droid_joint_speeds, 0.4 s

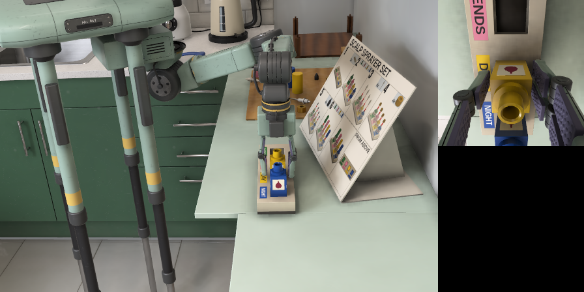R joints 42 109 85 78 -108 -98 -3, 297 -573 960, 0 0 -100, 88 -47 0, 49. Torso joints 604. Base. Camera -245 -1577 1585, 33 83 -44, 91 -40 -7

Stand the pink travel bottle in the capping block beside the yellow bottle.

[0.02, 0.07, 0.00, -0.06, -0.06, -0.03, 0.03, 0.55, -0.003, 0.000, 0.000, 0.000]
